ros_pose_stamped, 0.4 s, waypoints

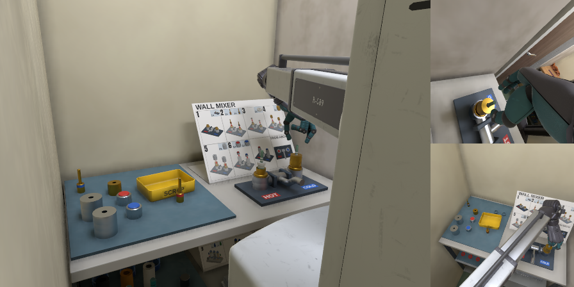R 649 -317 169, 0 0 -100, -76 -65 0, 47, tips 15 16 122, 24 78 123, 7 78 123, -9 31 78, -18 32 70. Base. Camera -147 353 433, 88 -39 -28, -40 -92 2
pose: {position: {x: 0.6489, y: -0.3171, z: 0.1691}, orientation: {x: -0.909, y: 0.418, z: -0.001, w: 0.001}}
gripper: {position: 0.0470}
thumb: {thumb_x: 0.0153, thumb_y: 0.0163, thumb_z: 0.1219}
index: {index_x: 0.0237, index_y: 0.0783, index_z: 0.1231}
middle: {middle_x: 0.0065, middle_y: 0.0783, middle_z: 0.1229}
ring: {ring_x: -0.0087, ring_y: 0.0309, ring_z: 0.0783}
little: {little_x: -0.0183, little_y: 0.0322, little_z: 0.0700}
base: {forward: 0.0000, left: 0.0000, turn_left: 0.000}

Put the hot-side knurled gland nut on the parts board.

pose: {position: {x: 0.6506, y: -0.3175, z: 0.1320}, orientation: {x: -0.909, y: 0.417, z: -0.001, w: 0.001}}
gripper: {position: 0.0473}
thumb: {thumb_x: 0.0153, thumb_y: 0.0165, thumb_z: 0.1219}
middle: {middle_x: 0.0065, middle_y: 0.0782, middle_z: 0.1228}
ring: {ring_x: -0.0087, ring_y: 0.0308, ring_z: 0.0778}
little: {little_x: -0.0180, little_y: 0.0328, little_z: 0.0706}
